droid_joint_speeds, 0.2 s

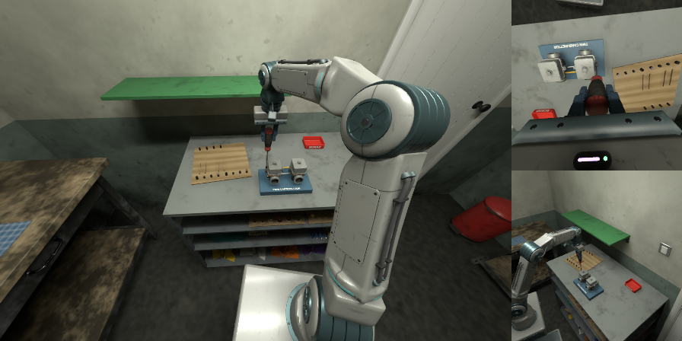R joints 6 23 37 83 -15 75 21, 553 185 286, 6 1 -100, -19 98 0, 31. Torso joints 509. Camera 2 161 671, 69 9 -72, 13 -99 0

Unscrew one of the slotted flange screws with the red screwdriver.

[0.10, 0.00, 0.11, 0.02, -0.01, -0.01, -0.49, 0.79, 0.000]
